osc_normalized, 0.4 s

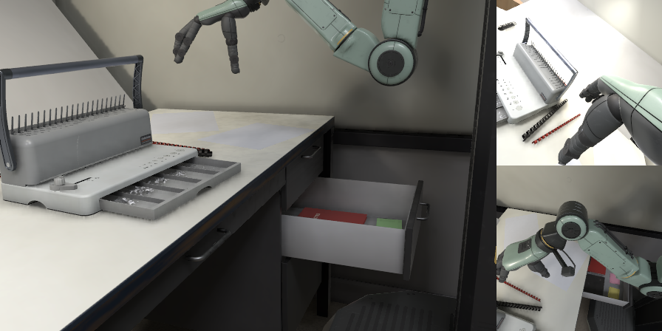R 542 84 533, 19 9 -98, 91 36 21, 115, tips 19 -13 148, 27 125 149, 5 126 150, -16 126 145. Camera -13 1172 619, 37 -89 -27, -92 -38 -3

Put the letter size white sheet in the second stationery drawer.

[-0.085, -0.374, -0.303, -0.075, -0.049, 0.419, -1.00, 0.000, 0.000, 0.000, 0.000, 0.000, 0.000, 0.000, 0.000, 0.000, 0.000, 0.000, 0.000]
